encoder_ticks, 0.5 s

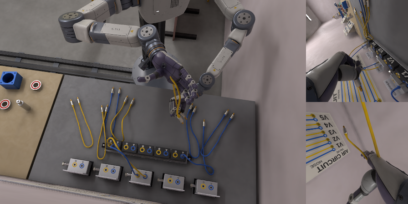R joints 120 47 -98 99 25 -51 -35, 707 -254 570, 79 -52 32, 61 74 -28, 96, tips 15 -35 107, 21 129 108, 4 129 109, -12 130 105, -30 123 86. L joints 88 9 -105 67 8 13 1, 687 -181 195, 81 -52 -27, 55 84 2, 0, tips 35 -66 101, 19 -42 63, 6 -40 64, -10 -38 58, -22 -38 55. Torso joints 709. Base. Camera 962 -377 1184, -36 12 -92, 34 94 -1
3415,2584,936,3173,2330,1472,1654,96,15,-35,107,21,129,108,4,129,109,-12,130,105,-30,123,86,3049,2149,858,2810,2141,2195,2064,0,35,-66,101,19,-42,63,6,-40,64,-10,-38,58,-22,-38,55,709,0,0,2048

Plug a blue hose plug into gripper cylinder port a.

3492,2551,907,3084,2656,1489,1410,96,15,-35,107,21,129,108,4,129,109,-12,130,105,-30,125,84,3001,2156,895,2804,2121,2201,2016,0,33,-66,101,22,-43,63,5,-41,64,-10,-38,58,-21,-37,55,709,0,0,2048
